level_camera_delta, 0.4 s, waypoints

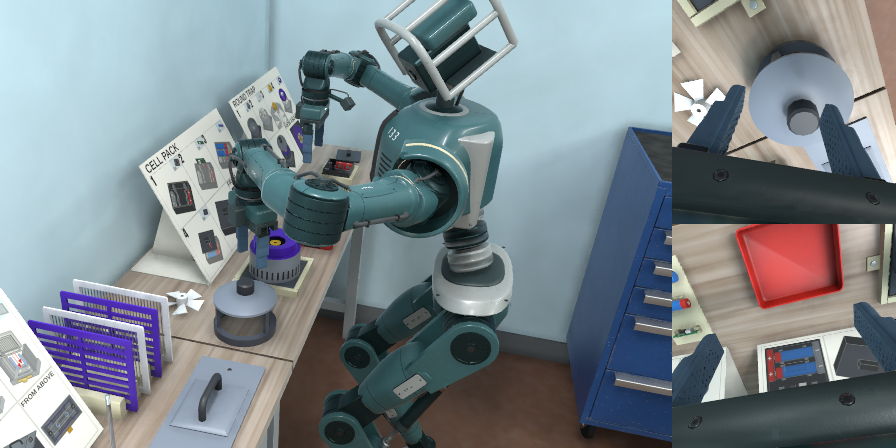R -16 581 1491, 0 100 0, -20 0 -98, 110. L -120 657 1100, 0 100 -1, 60 -1 -80, 63. Base. Camera 807, 3 47 88, 100 -7 0

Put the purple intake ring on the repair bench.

R500500500500500500500 L522500600501556500547 B500500500
